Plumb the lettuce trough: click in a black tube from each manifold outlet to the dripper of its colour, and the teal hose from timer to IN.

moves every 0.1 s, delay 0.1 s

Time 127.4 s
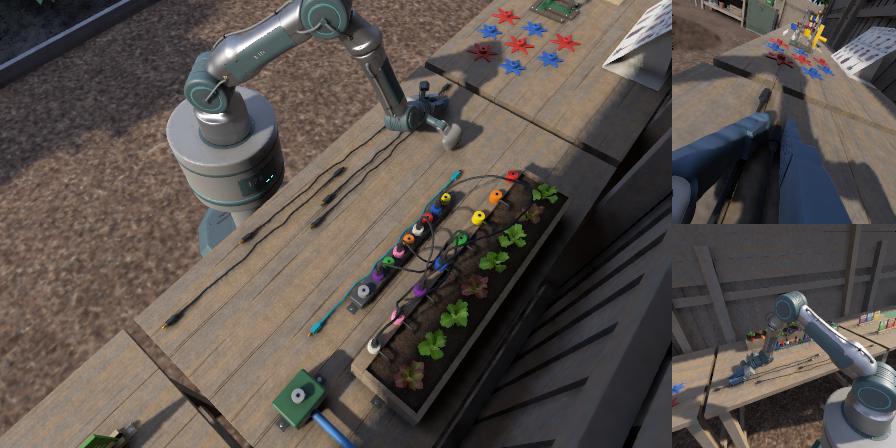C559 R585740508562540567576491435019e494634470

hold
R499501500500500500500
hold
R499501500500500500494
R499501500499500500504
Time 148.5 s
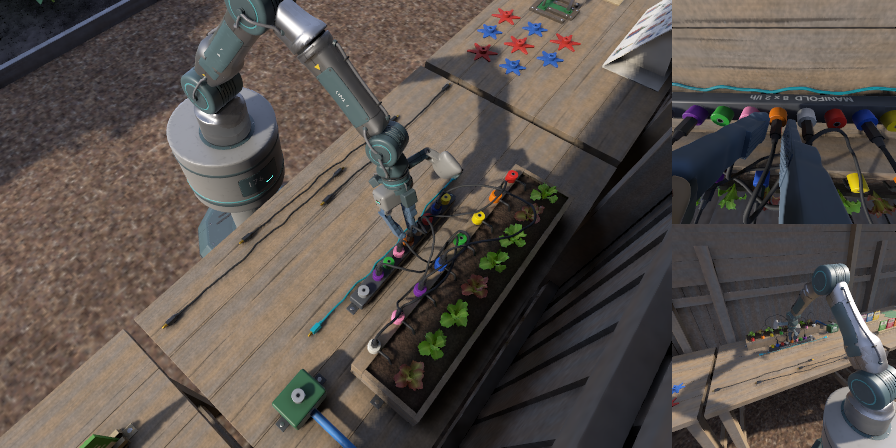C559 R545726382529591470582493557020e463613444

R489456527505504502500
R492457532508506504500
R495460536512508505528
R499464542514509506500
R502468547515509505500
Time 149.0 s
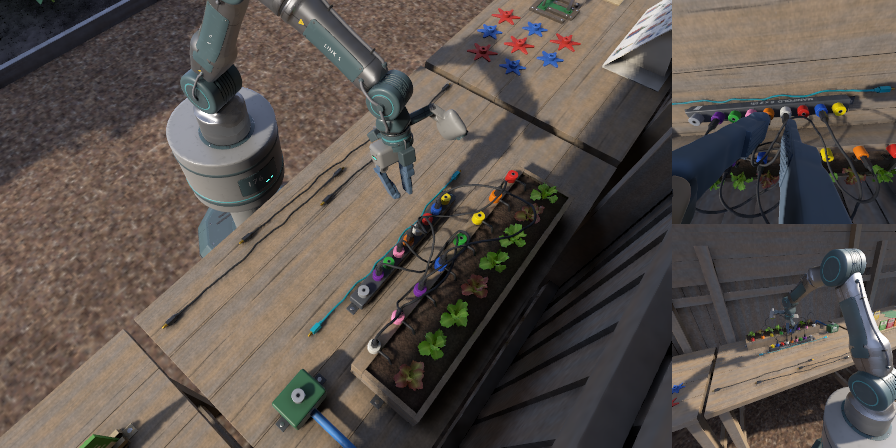C559 R541704398521596480588491547020e453604455

R506475551516510505500
R509480553516510504500
R512486554516510504500
R514490555516510503500
R516495555516510502500
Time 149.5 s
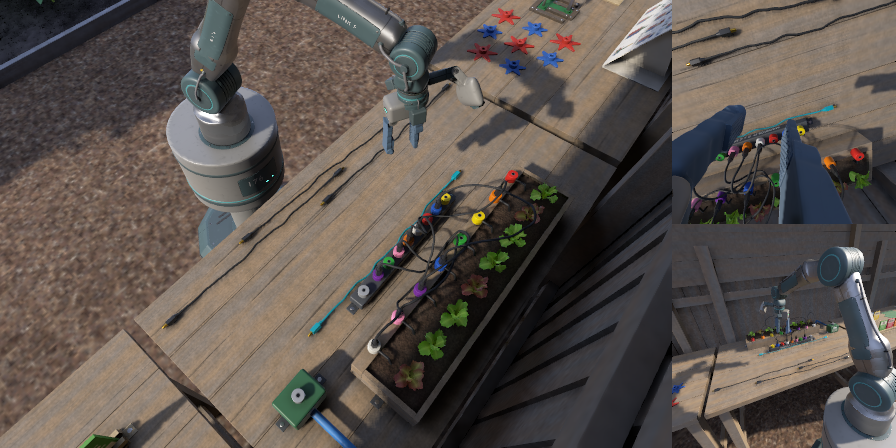C559 R546693425511599503596488526048e453604460

R518499554516510501500
R519503554516509501500
R520506554515509500500
R521509552515510500500
R522510551515510499500
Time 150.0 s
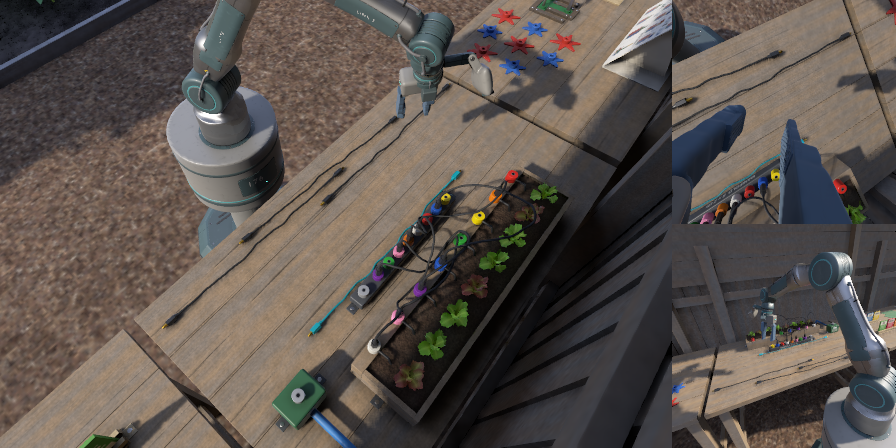C559 R556694453512596527599486505048e460606463

R523512550514509498500
R522514550514509498500
R523516549515510498500
R523518548515510497500
R524519547514510497500
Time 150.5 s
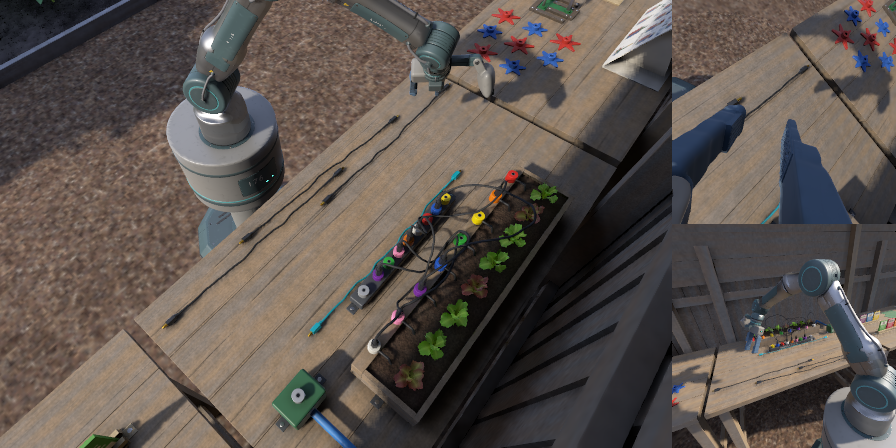C559 R568702479520586547598486484048e467610467

R523520546514510496500
R523522546515511496500
R523523544515512495500
R523524541515512494500
R521524538515511494500
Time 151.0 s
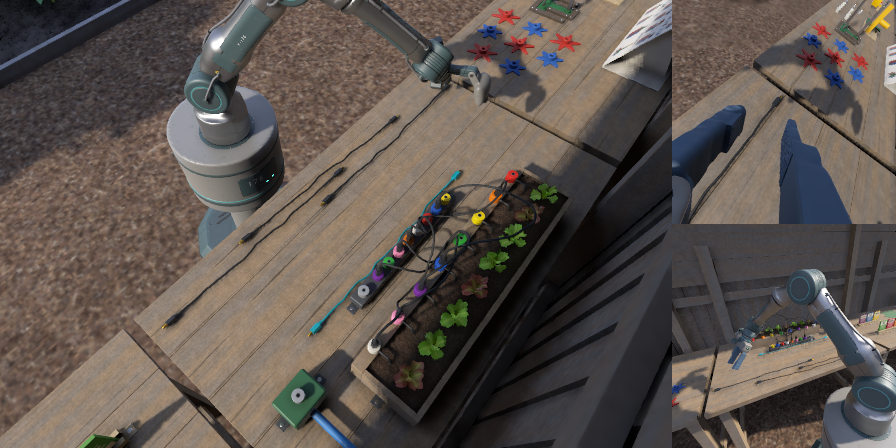C559 R581714504536570561591486462048e476616471

R520524535514511494500
R518524531514512493500
R515523527514512493500
R513522521513512493500
R510523517510509494500
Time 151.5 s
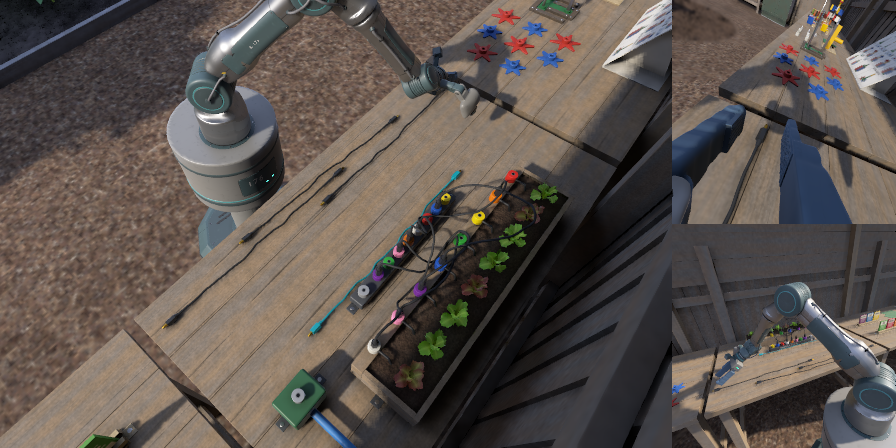C559 R591726521556549567580490441048e487625477

R507523513506506496500
R503514507
R500504502501501499500
hold
hold
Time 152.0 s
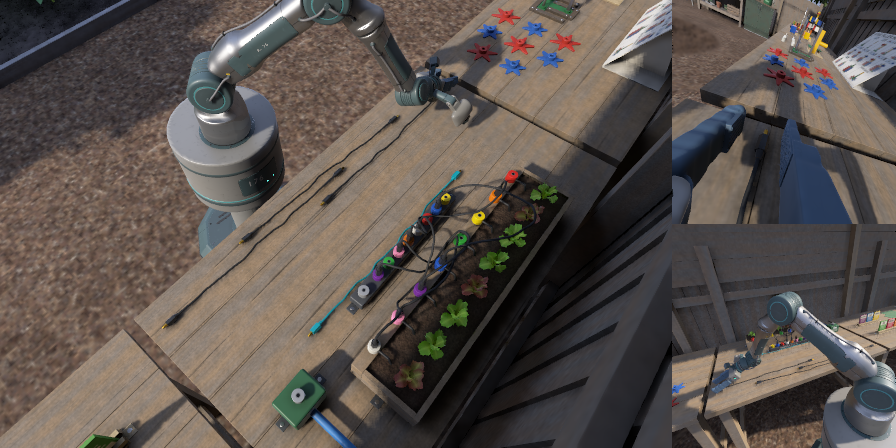C559 R593734525563540566575491434048e493632481

R495502504500499500475
R492506506
R494509505500499500500
R497509502
R499508500500500500490
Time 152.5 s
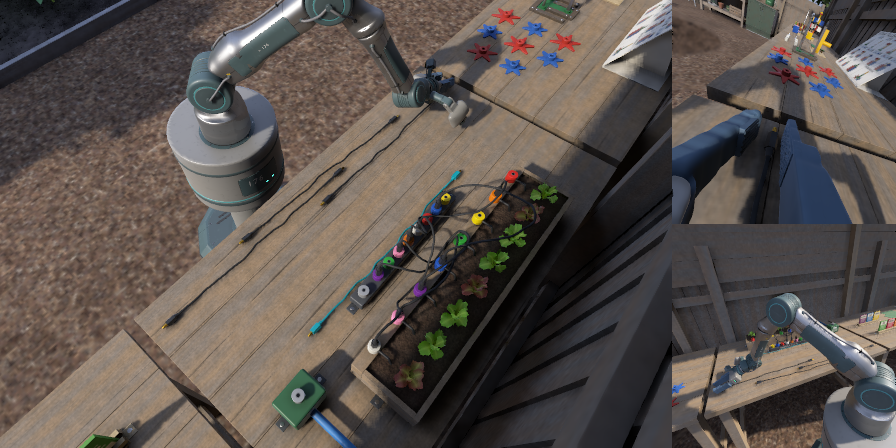C559 R592737527562540567576491435023e494634482

R499507500
R499506500
R499504500
R499501500
R499501500499500500490
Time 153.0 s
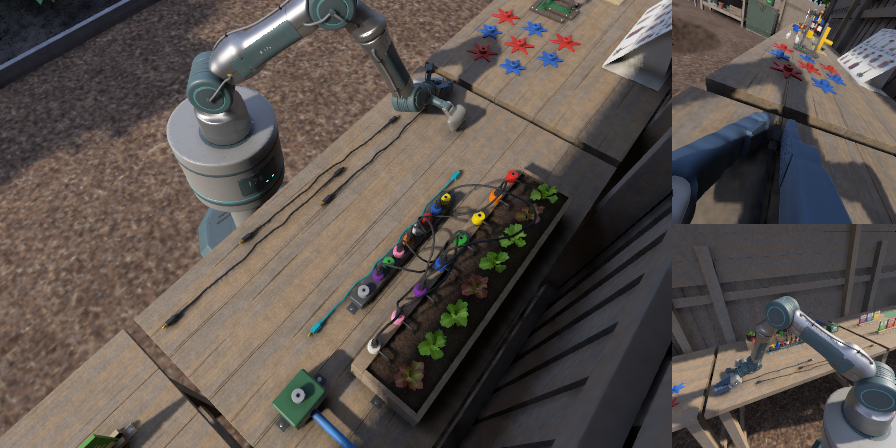C559 R592741527562540567575491435020e496636482

hold
hold
R499501499500500500500
R499501499500500500494
R499501499500500500504
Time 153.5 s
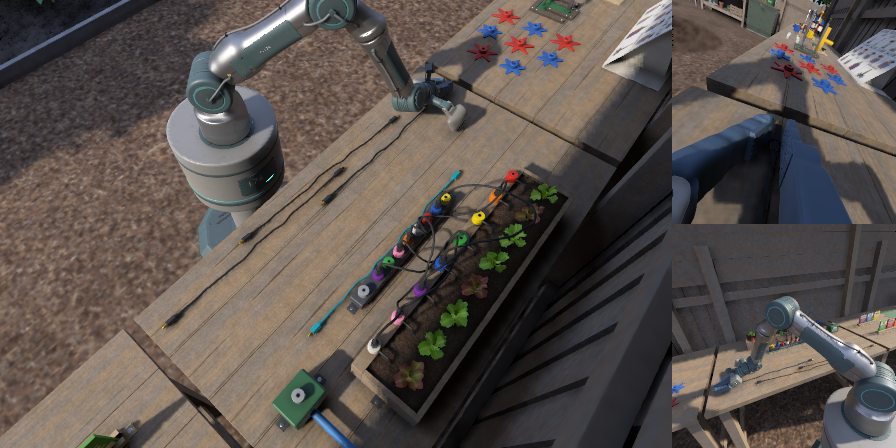C559 R591741527562540567576491435015e496636482

hold
hold
hold
hold
R496489493497498501500
R494478486494495503500
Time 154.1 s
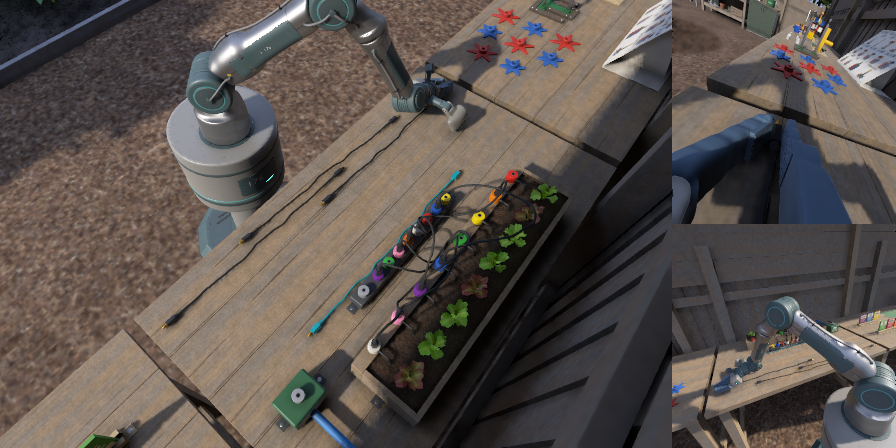C559 R591741527562540567576491435015e496637481

R494473484492490504500
R495478484490487506500
R497482483488486506500
R498481480488487505500
R497482479487487504500
